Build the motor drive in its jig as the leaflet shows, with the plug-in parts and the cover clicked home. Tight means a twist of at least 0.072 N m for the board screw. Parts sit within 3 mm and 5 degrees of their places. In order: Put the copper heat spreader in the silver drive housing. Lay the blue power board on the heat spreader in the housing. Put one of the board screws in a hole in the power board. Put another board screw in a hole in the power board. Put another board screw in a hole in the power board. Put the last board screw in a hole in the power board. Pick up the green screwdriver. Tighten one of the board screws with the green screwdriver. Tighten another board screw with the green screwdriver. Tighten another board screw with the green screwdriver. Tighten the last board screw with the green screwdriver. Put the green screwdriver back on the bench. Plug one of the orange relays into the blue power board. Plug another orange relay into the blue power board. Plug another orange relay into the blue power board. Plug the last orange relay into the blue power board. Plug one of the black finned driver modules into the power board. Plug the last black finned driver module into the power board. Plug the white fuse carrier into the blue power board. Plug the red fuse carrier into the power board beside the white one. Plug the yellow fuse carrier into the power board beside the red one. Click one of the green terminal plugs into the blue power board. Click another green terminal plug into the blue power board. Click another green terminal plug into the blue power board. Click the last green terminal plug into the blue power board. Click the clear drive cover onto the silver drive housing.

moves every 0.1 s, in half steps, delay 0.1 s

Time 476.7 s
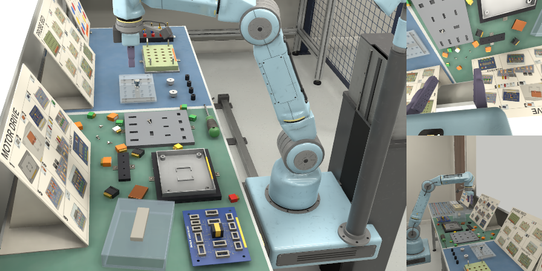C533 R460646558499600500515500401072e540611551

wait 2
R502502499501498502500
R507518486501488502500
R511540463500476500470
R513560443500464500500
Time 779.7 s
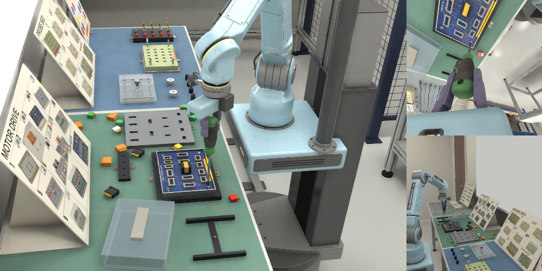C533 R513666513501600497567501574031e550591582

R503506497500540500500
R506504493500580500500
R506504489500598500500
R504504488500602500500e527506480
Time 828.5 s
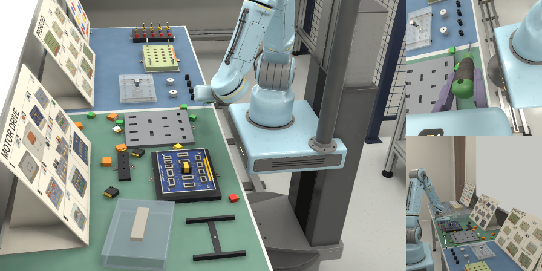C533 R517688594488562578599500516031e554588587

R500508496
R502518488
R503530481
R503544477
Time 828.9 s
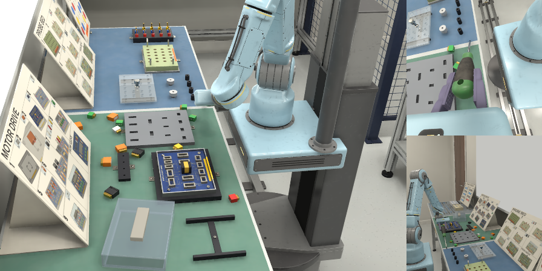C533 R518690593488560579599500515031e553590582

R503554477
R504556479
R504556483
R504550488496500500500
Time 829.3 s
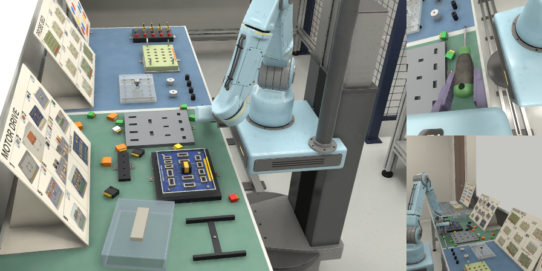C533 R518701588487561579599500516032e550596572

R501540493
R500526496
R501514497
hold
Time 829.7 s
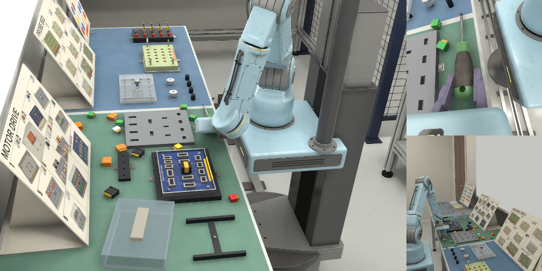C533 R519710586487560579599501516031e548602564

hold
hold
R500502500496502500510
hold
hold
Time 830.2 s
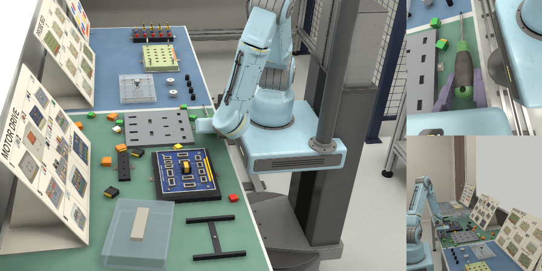C533 R519710586487561578599501516031e548603563

hold
hold
hold
R501494497
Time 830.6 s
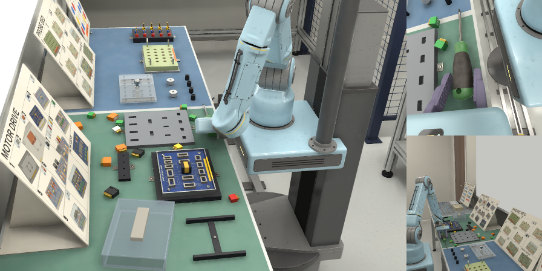C533 R519710586487562577599501515041e548602564

R501486493
R503470486
R501458480497504499500
R490458480490514498500
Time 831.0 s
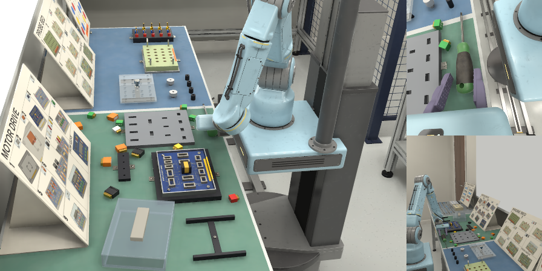C533 R519707584487562577599501516041e549600567

R473466487482528499500
R452482498472546501500
R433498506464558502500e449488543
R421504509460566508500
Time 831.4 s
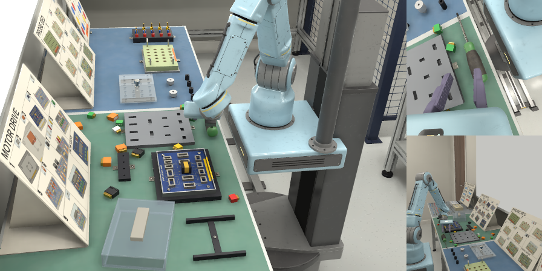C533 R514700582503572569600501494041e545595576

R421504509460566514492
R417504508460568519500
R412504508462568524500
R411502509467568529500
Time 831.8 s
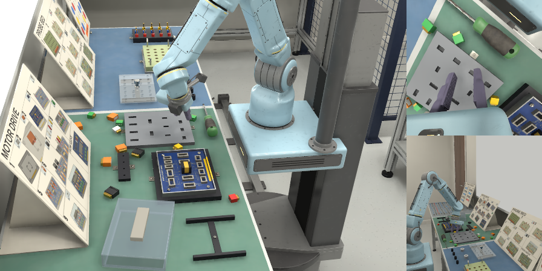C533 R493701584523592532581501441033e534593586

R411502509471568534500
R410502511476568536500
R408500512479568539500
R407500515485568543500e494504496
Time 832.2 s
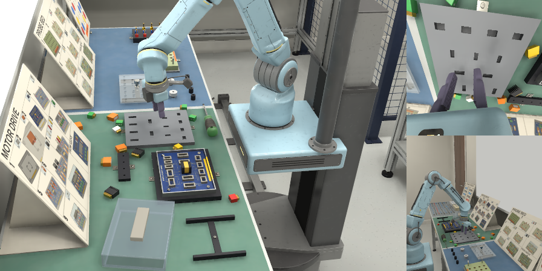C533 R474701587507600504540501409033e528592593

R407500517492568542500e495510478
R405500517497568545500e494520459
R408500519503566544500
R414500518508562540500
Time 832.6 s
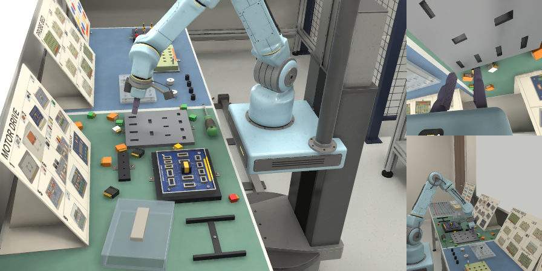C533 R453700591475597503489500401033e525595590

R428500515510554535500
R451508512508538525500
R474518504506520515500
R488522503
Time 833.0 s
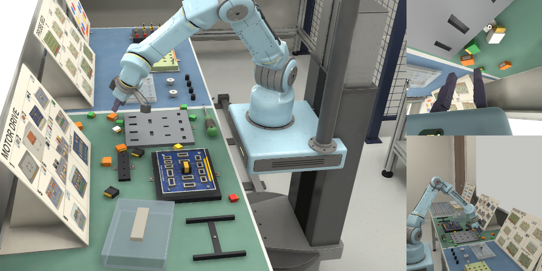C533 R440701594460590519458500409033e524605573

R498520496501502502500
R500512500
hold
R502500499
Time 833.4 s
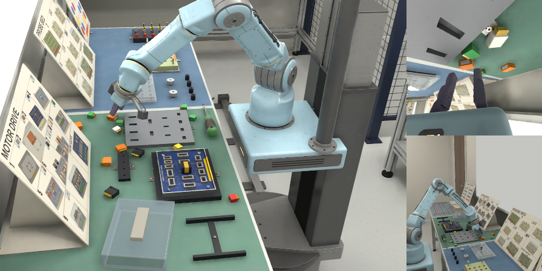C533 R438705595458588522454500411033e522608570

hold
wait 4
R499500498
hold
hold
